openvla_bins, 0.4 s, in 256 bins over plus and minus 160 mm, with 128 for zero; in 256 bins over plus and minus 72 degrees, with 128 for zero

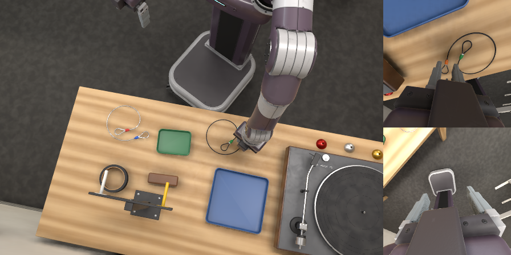R -181 -352 934, 0 23 97, -78 -61 14, 94. L 184 51 1055, 0 21 98, -75 -65 13, 28. Base. Camera 1888, 0 -23 -97

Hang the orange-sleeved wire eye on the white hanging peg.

128 128 128 128 128 128 255 129 130 134 128 128 128 75 128 128 128
